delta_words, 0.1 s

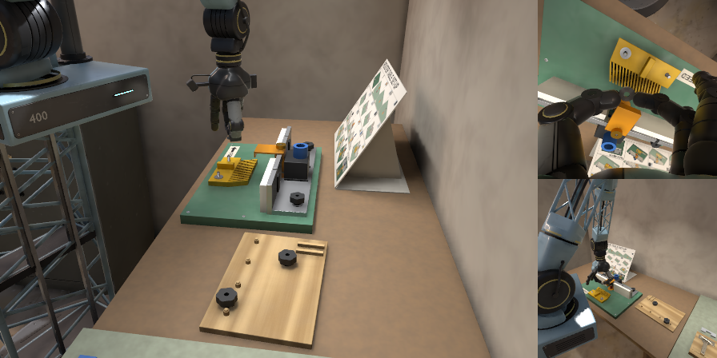R -95 373 1017, 0 100 0, -25 0 97, 16, tips 0 -21 158, 30 100 174, 0 18 161, -30 100 174. Base. Camera 518, 0 44 90, 100 1 0

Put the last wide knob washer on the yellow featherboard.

R left 7 down 12 away 50 ccw 18 close 15t500504498i500500500m500494497r500500500 B500500500
